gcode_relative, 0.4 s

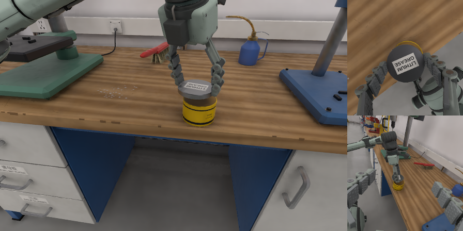R 400 -245 314, 48 85 -21, 87 -49 -1, 116. L 528 15 98, 29 -15 -94, -45 -89 0, 80. Camera 156 12 265, 81 12 -57, 14 -99 0

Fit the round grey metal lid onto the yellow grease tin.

T2 G91 G1 X7.8 Y-10.3 Z-14.8 A0.1 B-0.3 C0.0 S69.8
